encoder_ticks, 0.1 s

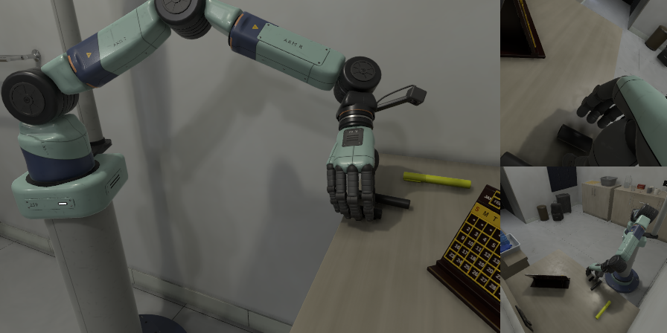R joints -90 65 -24 52 -24 69 119, 284 665 21, 18 14 -97, 89 -45 10, 46, tips 15 15 124, 21 76 126, 4 76 125, -12 77 122, -27 79 110. Camera 803 472 326, -92 -1 -39, 1 100 -4
1023,2784,1776,2639,1771,2833,3399,46,15,15,124,21,76,126,4,76,125,-12,77,122,-27,79,110

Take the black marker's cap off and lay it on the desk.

1005,2708,1769,2712,1768,2808,3407,52,15,13,124,21,79,125,4,79,125,-12,80,122,-27,81,109
